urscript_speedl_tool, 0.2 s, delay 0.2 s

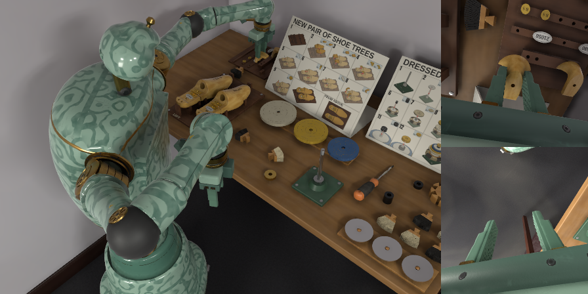R -61 862 706, -1 100 0, 21 0 98, 53. L 104 1036 1573, -5 100 4, 70 0 72, 23. Base. Camera 1982, -4 71 71, 100 6 0

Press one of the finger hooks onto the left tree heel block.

speedl(in_tool([0.000, 0.000, 0.000, 0.00, 0.00, 0.00]), a=5) # right
rq_move(133) # right
speedl(in_tool([0.000, 0.000, 0.000, 0.00, 0.00, 0.00]), a=5) # left
rq_move(225) # left
set_base([-0.106, -0.157, 0.00])
